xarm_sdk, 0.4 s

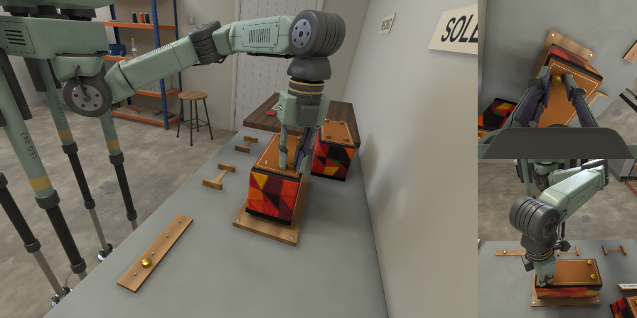R 800 -40 966, 0 0 -100, -93 -36 0, 24. Base. Camera 804 -490 1209, -23 84 -49, 95 30 6
arm.set_servo_cartesian([799.9, -39.8, 966.0, -179.9, 0.0, -69.0])
arm.set_gripper_position(171)
base.move(0.0, 0.0, 0.0)

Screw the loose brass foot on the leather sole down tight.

arm.set_servo_cartesian([799.8, -38.9, 966.2, -179.9, 0.0, -103.2])
arm.set_gripper_position(1)
